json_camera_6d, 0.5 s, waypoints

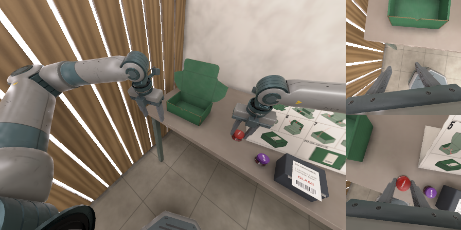R 310 89 545, 8 62 78, 90 30 -33, 45. L -92 6 561, 8 59 80, 92 26 -29, 78. Base. Head 13 42. Camera 527, 0 -74 -67
{"right": {"position": [0.310, 0.089, 0.545], "rotation": [0.434, -0.725, 0.535, 0.897, 0.295, -0.328], "gripper": 0.045}, "left": {"position": [-0.092, 0.006, 0.561], "rotation": [0.378, -0.761, 0.526, 0.922, 0.261, -0.286], "gripper": 0.078}, "base": [0.000, 0.000, 0.000], "head": [0.228, 0.734]}

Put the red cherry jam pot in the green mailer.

{"right": {"position": [0.308, 0.066, 0.529], "rotation": [0.434, -0.724, 0.535, 0.897, 0.297, -0.326], "gripper": 0.042}, "left": {"position": [-0.092, 0.007, 0.561], "rotation": [0.379, -0.761, 0.526, 0.922, 0.261, -0.286], "gripper": 0.078}, "base": [0.000, 0.000, 0.000], "head": [0.229, 0.733]}
